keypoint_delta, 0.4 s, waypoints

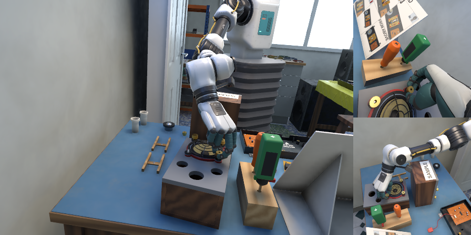R 137 317 575, 0 100 0, 51 0 -86, 13, tips 15 34 123, 24 62 124, 6 61 124, -10 43 56, -22 42 51. Base. Camera 456, 2 36 93, 100 -7 0

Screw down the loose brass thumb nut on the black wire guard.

R499500500508500490494500511t502516494i499493498m500493497r500498507l501498506 B500500500
